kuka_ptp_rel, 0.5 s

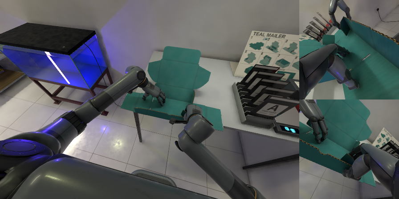R joints 3 33 -49 130 -18 -83 67, 450 -102 836, 17 2 -99, 97 -15 17, 35, tips 18 21 124, 26 74 124, 6 70 124, -15 71 122. L joints 29 33 -30 97 73 -78 -56, 543 94 796, 7 -2 -100, 6 100 -2, 96, tips 17 10 121, 29 -106 123, 6 -108 124, -18 -107 121. Torso joints 621. Base. Camera 119 17 1369, 60 14 -79, 23 -97 0

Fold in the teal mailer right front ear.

R: PTP_REL {A1 -4.25, A2 3.73, A3 5.22, A4 2.60, A5 4.54, A6 5.93, A7 2.29}
R: GRIP(54.8)
R: SET_thumb({thumb_x -2.1, thumb_y -9.2, thumb_z -0.5})
R: SET_index({index_x 0.2, index_y 6.8, index_z 0.1})
R: SET_middle({middle_x 0.0, middle_y 10.0, middle_z -0.2})
R: SET_ring({ring_x -1.7, ring_y 11.1, ring_z -0.7})
SET_base({forward 0.0, left 0.0, turn_left -0.04})
